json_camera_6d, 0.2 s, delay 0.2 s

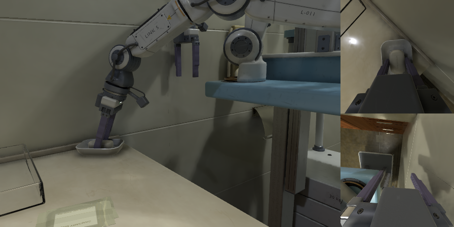R 55 -134 871, 3 98 20, -56 -15 81, 80. L -194 81 736, -32 92 23, 11 -20 97, 44. Camera 248, -3 -98 -20
{"right": {"position": [0.055, -0.134, 0.871], "rotation": [-0.827, 0.136, -0.545, -0.561, -0.147, 0.815], "gripper": 0.080}, "left": {"position": [-0.194, 0.081, 0.736], "rotation": [-0.942, -0.333, 0.038, 0.111, -0.201, 0.973], "gripper": 0.044}}

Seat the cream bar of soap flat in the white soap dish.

{"right": {"position": [0.055, -0.134, 0.871], "rotation": [-0.827, 0.136, -0.546, -0.562, -0.147, 0.814], "gripper": 0.080}, "left": {"position": [-0.194, 0.077, 0.736], "rotation": [-0.942, -0.333, 0.038, 0.111, -0.201, 0.973], "gripper": 0.059}}
